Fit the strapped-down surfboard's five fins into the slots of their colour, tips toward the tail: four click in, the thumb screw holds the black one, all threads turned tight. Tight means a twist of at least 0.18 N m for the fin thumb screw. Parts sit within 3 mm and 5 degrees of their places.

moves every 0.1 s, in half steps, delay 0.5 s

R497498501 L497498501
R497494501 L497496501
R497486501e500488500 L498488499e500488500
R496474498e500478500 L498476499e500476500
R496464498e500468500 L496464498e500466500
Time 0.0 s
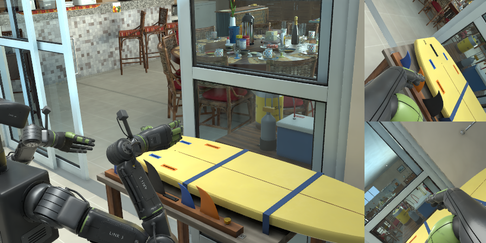C519 R477619569501513599599489500096t515488623i521606624m504606625r487607622l472604602e477681493 L405651624597526503513462409096t515512623i521394624m504394625r487393622l472396602e320679637

R496456500e503456499 L496456500e502460501
R497448501e505448498 L497448501e506454501
R497452501e503452499 L497452501e504456500
R497456501e500460500 L497458501e500460500
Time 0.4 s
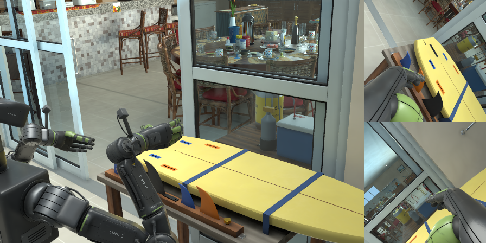C519 R477617569501513599599490500096t515488623i521606624m504606625r487607622l472604602e477680493 L405650624597526503513462409096t515512623i521394624m504394625r487393622l472396602e320678637

R496458500e500462500 L497460501e498462499
R496456500e500460500 L496458500e500460500
R496458500e500462500 L496458500e498460499
R496458498e500460500 L496458498e498458499
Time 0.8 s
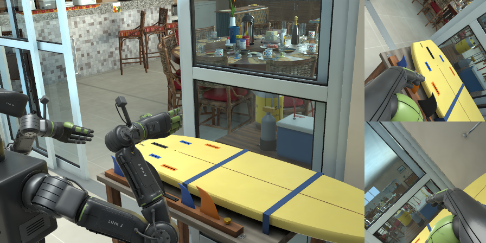C519 R477607569501513599599490500096t515488623i521606624m504606625r487607622l472604602e478671493 L405640624597526502513462409096t515512623i521394624m504394625r487393622l472396602e321670638

R496456498e500458500 L498456499e500458500
R496456500e500460500 L498458499e500460500
R496456500e500460500 L496456500e498460499
R496456500e499460502 L496458500e498460499
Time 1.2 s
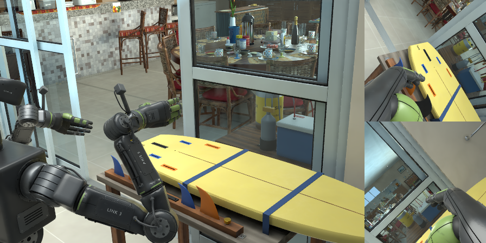C519 R477599570501513599599490500096t515488623i521606624m504606625r487607622l472604602e478662493 L405631624596526502513462409096t515512623i521394624m504394625r487393622l472396602e321661638

R496452498e500456500 L496454500e500456500
R496452498e500456500 L496454498e500456500
R496454498e500458500 L496454498e500456500
R496456500e500460500 L496456498e500458500
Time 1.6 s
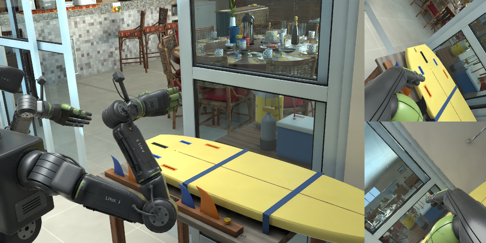C519 R477590569501513599599490500096t515488623i521606624m504606625r487607622l472604602e478653493 L405623624597526502513462409096t515512623i521394624m504394625r487393622l472396602e321652638

R496458500e500462500 L496458500e498460499
R496460500e497464501 L496460500e498462499
R496466498e495474502 L498468499e494466499
R496478498e495484502 L498478499e494476499
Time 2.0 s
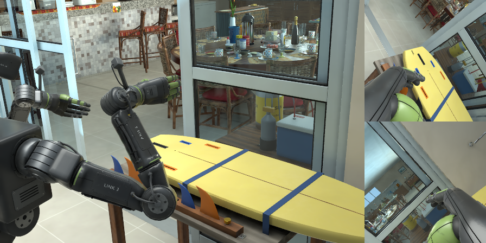C519 R477580569501513599599490500096t515488623i521606624m504606625r487607622l472604602e478643493 L405613624597526502513462409096t515512623i521394624m504394625r487393622l472396602e321643638

hold
R496496500
hold
hold
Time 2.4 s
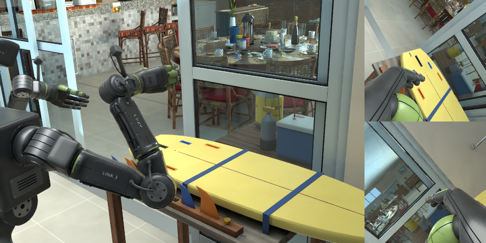C519 R477572570501513599599489500096t515488623i521606624m504606625r487607622l472604602e478635493 L405605624597526503513462409096t515512623i521394624m504394625r487393622l472396602e321634638

hold
hold
B501502496
B504506488
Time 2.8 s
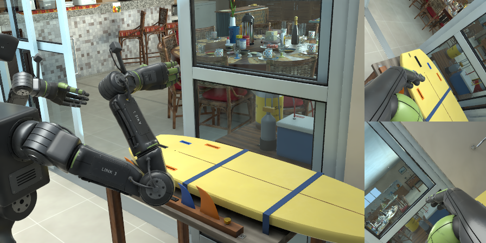C519 R477570570501513599599490500096t515488623i521606624m504606625r487607622l472604602e477633493 L405603624597526503513462409096t515512623i521394624m504394625r487393622l472396602e320631637

B507511478
B510516469
B513520460
L495498502 B516523452
B518526445
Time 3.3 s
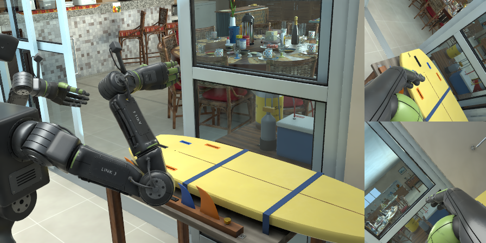C519 R477570569502513599599490500096t515488623i521606624m504606625r487607622l472604602e477633493 L405603624597526502512462408096t515512623i521394624m504394625r487393622l472396602e320631638

B520530439
B522533433
B524534428
B525536424
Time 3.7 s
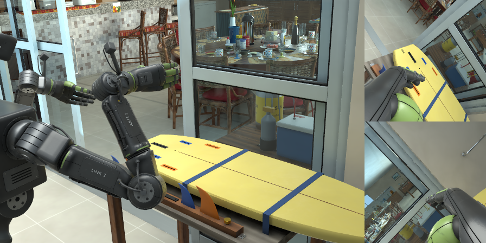C519 R477570564512513598599489490096t515488623i521606624m504606625r487607622l472604602e471632489 L411603626596526492503462408096t515512623i521394624m504394625r487393622l472396602e327631647

B527538421
R500498500 B528539418
B528539417
B528540416
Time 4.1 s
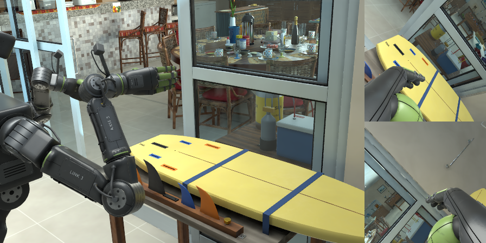C519 R476570554530513594595490471096t515488623i521606624m504606625r487607622l472604602e456632482 L423603628593526474485462409096t515512623i521394624m504394625r487393622l472396602e343631663

B528540417
B527538420
B526537423
B525535427
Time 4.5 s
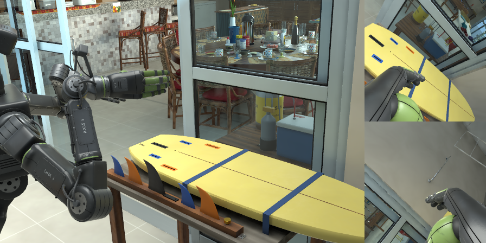C519 R472570543551513585586489450096t515488623i521606624m504606625r487607622l472604602e436633478 L438603627584526453464462415096t515512623i521394624m504394625r487393622l472396602e369631680

B523533431
B521530436
B518528443
B516524450
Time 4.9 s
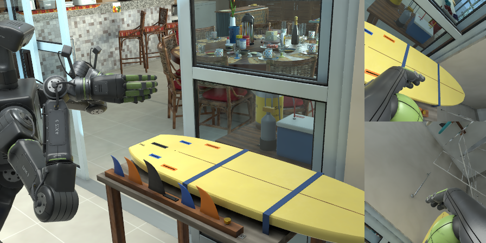C519 R467570534568513572573489432096t515488623i521606624m504606625r487607622l472604602e415633478 L451603623572526436447461425096t515512623i521394624m504394625r487393622l472396602e399631690

B513520458
B511516467
B508513476
B505508484
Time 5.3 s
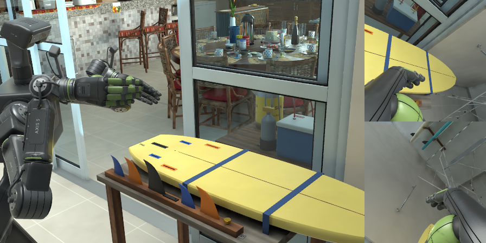C519 R460570527582514556557489419096t515488623i521606624m504606625r487607622l472604602e397633482 L463603617557526422432461437096t515512623i521394624m504394625r487393622l472396602e425631693

hold
hold
hold
hold
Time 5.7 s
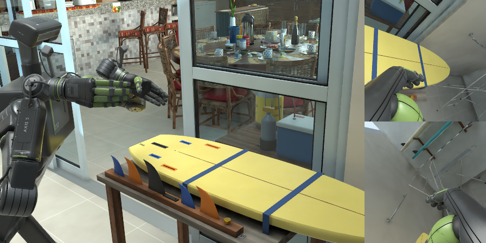C519 R454570522589513544545489412096t515488623i521606624m504606625r487607622l472604602e386633487 L470603612546526415424461447096t515512623i521394624m504394625r487393622l472396602e442631692

hold
hold
hold
hold
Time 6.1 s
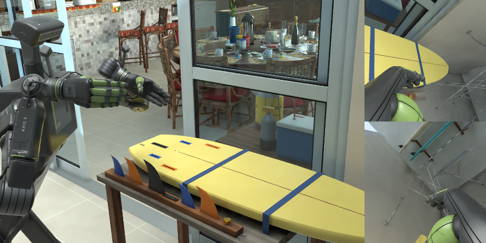C519 R453570522590513542544489411096t515488623i521606624m504606625r487607622l472604602e384633488 L470603610544526414423462449096t515512623i521394624m504394625r487393622l472396602e446631692

hold
hold
L508516497506500501500t500496501i500504501m500505500r500505500l500503502
L522536493513500500500t500489501i500512501m500512500r500512500l500509505
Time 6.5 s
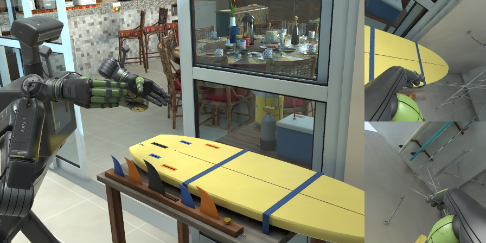C519 R453570521590513542544490411096t515488623i521606624m504606625r487607622l472604602e384632488 L471603610544526414423461449096t515512623i521394624m504394625r487393622l472396602e446631692

L534558486521500499500i500513501m500512500r500512500
L543574482525500499500t500487500i500512500m500512500r500512500l501509504
L549582478528500498500t500488500i500511500m500512500r500512500l501510503e495512497
L550584476530498499500t500487500i500511500m500512500r500512500l501509502e499508493
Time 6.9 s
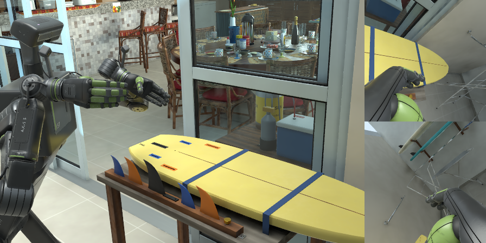C519 R453570521590513542544490411096t515488623i521606624m504606625r487607622l472604602e384633488 L470603610544526414423462449096t515512623i521394624m504394625r487393622l472396602e446631692

L550584476530498499500t500486500i500511500m500512500r500512500l500515501e502508483
L550586476530500499500t500488500i500511500m500512500r500512500l500513500e503510477
L550586476530500499500t500490500i500512500m500512500r500512500l500512500e505510473
L550584476530498499500t500492500i500506500m500505500r500505500l500505500e507506465
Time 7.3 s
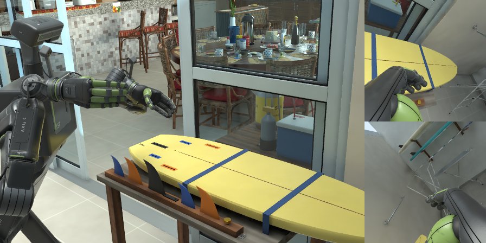C519 R453570521590513542544490411096t515488623i521606624m504606625r487607622l472604602e384632488 L479618606544540420423471443074t515498624i521410626m504408625r488408622l472406607e444634692

L551586475530498499500t500498500i500505500m500505500r500504500l500503500e508504459
L551586475530500499500t500497500m500502500r500502500
L551586475530500499500t500498499i500504499
L551586475530500499500t501489498i500506499m500504499
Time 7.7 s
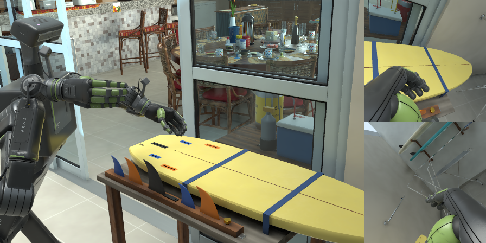C519 R453570521590513542544490411096t515488623i521606624m504606625r487607622l472604602e384633488 L490638601545556431423484438044t515483624i521424626m504424625r488423622l473423609e444636689

L549586475530498499500t500499500i500499500m500501500e504504435
L546586476529498501500e503502429
L540584480522498500500m500498500e495508435
L529584488518500500500i500499500
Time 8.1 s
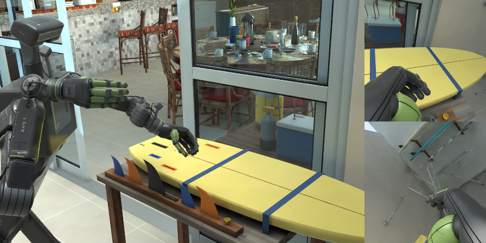C519 R453570521590513542544490411096t515488623i521606624m504606625r487607622l472604602e384632488 L502657596545570445423499436033t515478624i521430626m504430625r488429622l473427609e446638681

L513580496512500499500m500499500
L504574500
L498562504
L495546504500500500500
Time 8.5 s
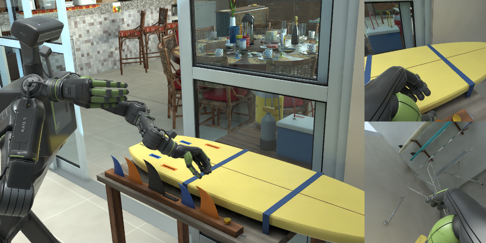C519 R453570521590513542544490411096t515488623i521606624m504606625r487607622l472604602e384632488 L512677591545580462424513437029t515475624i521431625m504431625r488430622l473427609e446639668

L496524503
L496506503
hold
hold
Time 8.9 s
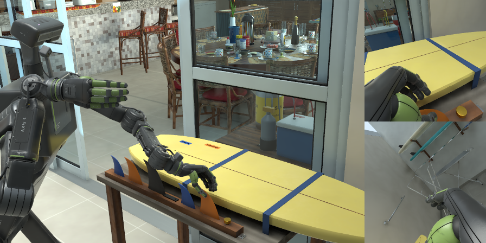C519 R453570521590513542544490411096t515488623i521606624m504606625r487607622l472604602e384632488 L515692590545583467423517438031t515476624i521430625m504430625r488430622l473427609e443644659

hold
hold
L498496504
L498494504e504492500
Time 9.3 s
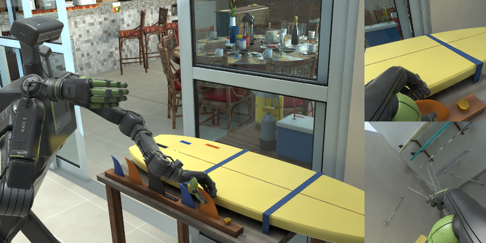C519 R453570521590513542544490411096t515488623i521606624m504606625r487607622l472604602e384632488 L515699590545583468423518438031t515476624i521430625m504430625r488430622l473427609e441647658

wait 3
L493508501t500495500i500505500m500505500r500505500l500505500
L488516501501500498500
L491518500i500505500m500505500r500505500l500505500
L497512501t500496500i500505500m500505500r500505500l500505500
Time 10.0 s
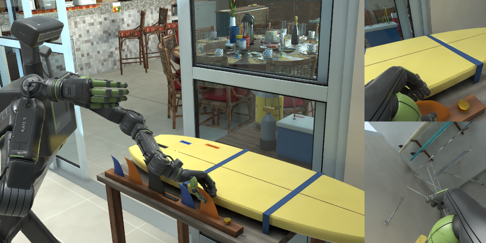C519 R453570521590513542544490411096t515488623i521606624m504606625r487607622l472604602e384632488 L515698590545583467423518438031t515476624i521430625m504430625r488430622l473427609e442646658

Lt500496500i500505500m500505500r500505500l500505500
L496500503i500505500m500505500r500505500l500505500
Lt500496500i500505500m500505500r500505500l500505500
Lt500496500i500505500m500505500r500505500l500505500
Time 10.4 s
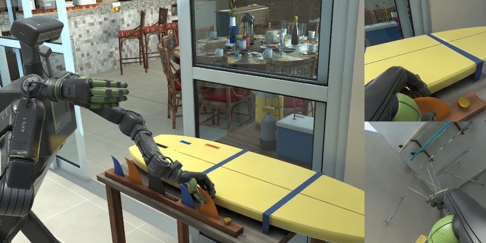C519 R453570521590513542544490411096t515488623i521606624m504606625r487607622l472604602e384632488 L514700590546583468424518438024t515473624i521434625m504433625r488433622l473431609e441647658

Lt500496500i500505500m500505500r500505500l500505500
Lt500496500i500506500m500505500r500505500l500505500
Lt500496500i500506500m500505500r500505500l500505500
Lt500498499i500502499m500500499r500506500l500506500
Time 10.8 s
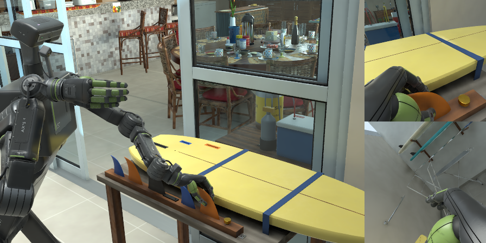C519 R453570521590513542544490411096t515488623i521606624m504606625r487607622l472604602e384632488 L514702590546583468424518438015t515469624i521439625m504438625r488438622l472436609e440648657

L499498502t500494498i500503498m500500499
Lt501489496i499505497m500500499
Lt501488496i499506497
Li499508497m500502499r500501500
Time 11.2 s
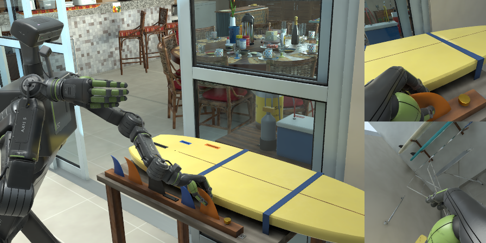C519 R453570521590513542544490411096t515488623i521606624m504606625r487607622l472604602e384632488 L513702590546583468424518438005t515464625i521445626m504445625r488445622l472443609e440648657

L499484502
L499464502
L500438504
L499414511e523466525
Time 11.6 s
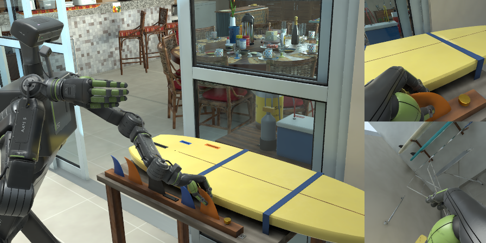C519 R453570521590513542544490411096t515488623i521606624m504606625r487607622l472604602e384632488 L513702590546583468424518438002t516463624i521445626m504446625r488451622l472449609e440648657

L502406528r500502499e526460542
L503416555e522466563
L505440581e512478582
L509468601e499486594
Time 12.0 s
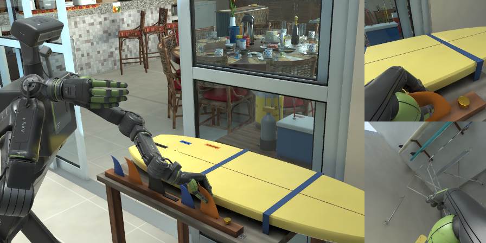C519 R453570521590513542544490411096t515488623i521606624m504606625r487607622l472604602e384632488 L514699590546583468424518438001t516462624i521445626m504447624r487451622l472449609e441647658

L509488610e490490598
L509498615e482490596
L510500613e477490594
L510498613e472486589
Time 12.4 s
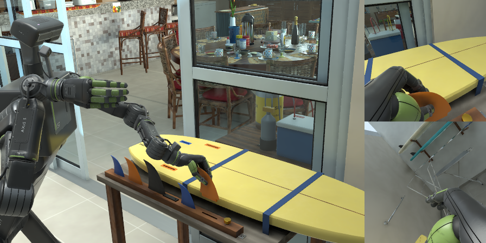C519 R453570521590513542544490411096t515488623i521606624m504606625r487607622l472604602e384632488 L514682596546583468424518438001t515462624i521445626m504447624r487451622l472449609e446640668

L508500612e467484586
L508498612e463482580
L507500614e461480577
L509500615e459478571
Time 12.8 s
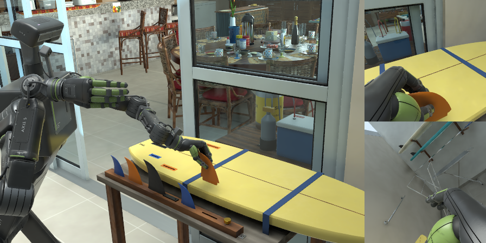C519 R453570522590513542544490411096t515488623i521606624m504606625r487607622l472604602e384632488 L516678618546583468424518438001t515462624i521445626m504447624r487451622l472449609e444637689

L510500613t500491497e458478564
L510500613e459476558
L509500615
L508498612
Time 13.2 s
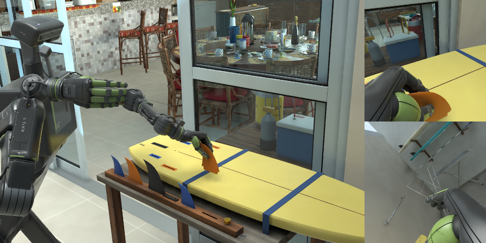C519 R453570521590513542544490411096t515488623i521606624m504606625r487607622l472604602e384633488 L519678642546583468424518438001t515462624i521445626m504447624r487451622l472449609e437634707

L508498612
L508500612
L510500613e472474528
L509498610
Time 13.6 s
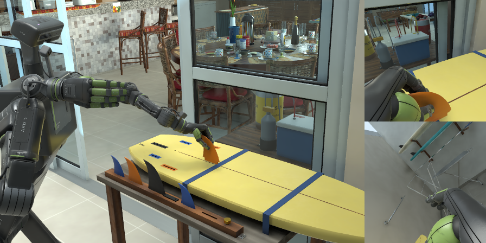C519 R453570522590513542544489411096t515488623i521606624m504606625r487607622l472604602e384633488 L521679666546583468424518438001t515462624i521445626m504447624r487451622l472449609e428629722

L509498610
L508500607
L506498593
L504496567
